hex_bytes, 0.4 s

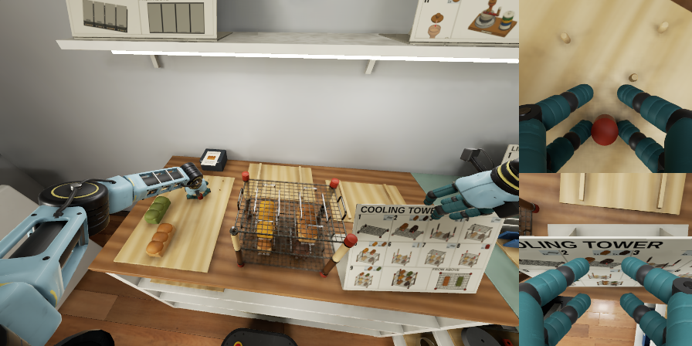R 447 356 243, 1 97 24, 100 0 -1, 26, tips 18 -21 131, 19 21 131, -19 21 131, -19 -22 131. L -286 633 524, -18 91 38, 91 1 41, 19, tips 18 17 131, 19 -18 131, -19 -19 131, -19 18 131. Base. Head 6 44. Camera 1518, 0 70 72, 100 0 0

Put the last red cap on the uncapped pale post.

800800800800800800C43800800800800800800800800800800800800848806767800800800D878007F580A8007FD80B8007FE80E80081C818800800800800800
